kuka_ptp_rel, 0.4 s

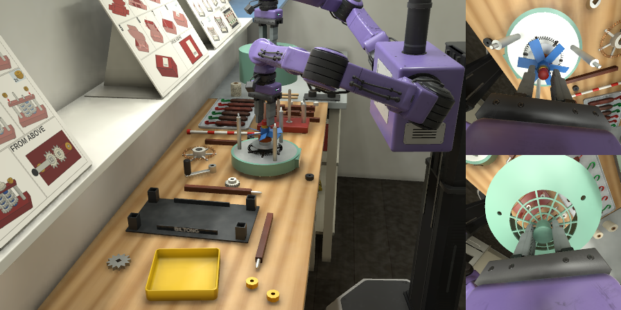R joints 149 58 54 91 69 134 -74, 470 -356 319, 0 0 -100, 79 -62 0, 35. L joints 114 15 75 88 83 100 90, 481 -8 154, 0 0 -100, 78 -62 0, 33. Torso joints 728. Base. Camera 471 1472 704, 7 -91 -41, -100 -6 -3

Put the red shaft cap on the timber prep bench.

R: PTP_REL {A1 0.07, A2 0.08, A3 -0.02, A4 0.08, A5 -0.03, A6 0.03, A7 -0.01}
R: GRIP(24.9)
L: PTP_REL {A1 0.37, A2 -0.17, A3 0.11, A4 -0.34, A5 0.18, A6 0.47, A7 -0.37}
L: GRIP(0.0)
